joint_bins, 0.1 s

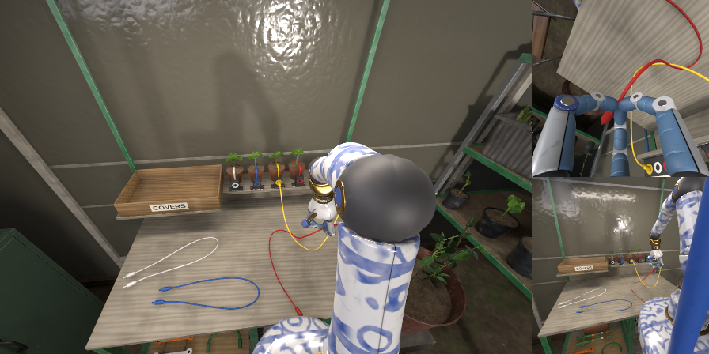R joints -3 14 -12 113 -10 52 -12, 449 -102 221, -1 -19 -98, 99 16 -4, 0, tips 0 -13 132, 5 1 133, -4 2 133. Torso joints 578. Base. Camera 26 142 795, 78 -8 -62, -10 -99 0

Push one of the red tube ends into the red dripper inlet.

130 131 133 122 126 128 105 47 128 128 128 128 128 128 128 128 128 128 128 128 128
